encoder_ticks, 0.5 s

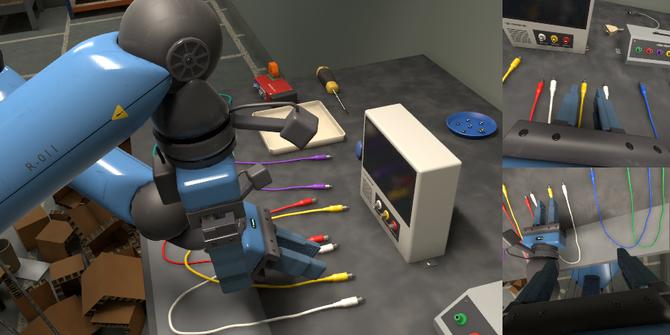R joints -25 8 107 4 -108 -163, 452 -30 217, 8 10 -99, 17 -98 -9, 94. L joints -26 0 67 118 31 78, 547 96 52, 83 9 -55, 11 -99 0, 27. Torso joints 832. Camera 504 -416 577, -4 82 -58, 100 0 -8
1768,2136,3261,2091,821,188,94,1747,2050,2811,3389,2399,2939,27,832

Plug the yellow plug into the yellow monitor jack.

1768,2137,3260,2091,821,188,94,1779,2129,2659,3271,2346,3058,27,832
